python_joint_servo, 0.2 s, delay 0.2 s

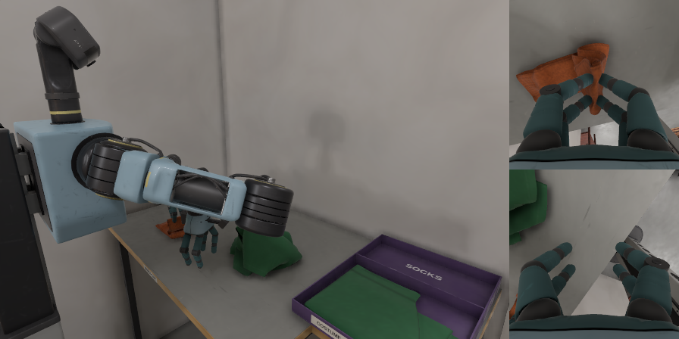R joints 68 54 -92 139 -114 87 62, 289 -139 116, 0 0 -100, -91 -42 0, 59, tips 19 -38 131, 19 37 131, -19 37 131, -19 -37 131. L joints 27 47 -42 115 57 -96 120, 407 203 79, 0 -8 -100, -29 -95 8, 4, tips 18 12 129, 19 -8 129, -19 -10 129, -19 9 129. Torso joints 745. Base. Camera -105 -785 574, 66 70 -27, 72 -69 -3
right.servo_j([1.195, 0.943, -1.613, 2.435, -1.981, 1.512, 1.075])
right.gripper.move(0.059)
right.move_thumb(0.019, -0.038, 0.131)
right.move_index(0.019, 0.037, 0.131)
right.move_middle(-0.019, 0.037, 0.131)
right.move_ring(-0.019, -0.037, 0.131)
left.servo_j([0.479, 0.828, -0.730, 1.999, 0.993, -1.678, 2.099])
left.gripper.move(0.004)
left.move_thumb(0.018, 0.012, 0.129)
left.move_index(0.019, -0.008, 0.129)
left.move_middle(-0.019, -0.010, 0.129)
left.move_ring(-0.019, 0.009, 0.129)
torso.move(0.745)
base.move(0.000, 0.000, 0.000)

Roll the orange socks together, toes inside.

right.servo_j([1.194, 0.943, -1.613, 2.436, -1.982, 1.512, 1.075])
right.move_thumb(0.019, -0.037, 0.131)
right.move_index(0.019, 0.038, 0.131)
left.servo_j([0.581, 0.718, -0.902, 2.095, 0.830, -1.850, 2.109])
left.gripper.move(0.000)
left.move_thumb(0.018, 0.001, 0.124)
left.move_index(0.019, 0.008, 0.120)
left.move_middle(-0.019, 0.008, 0.121)
left.move_ring(-0.019, -0.007, 0.121)
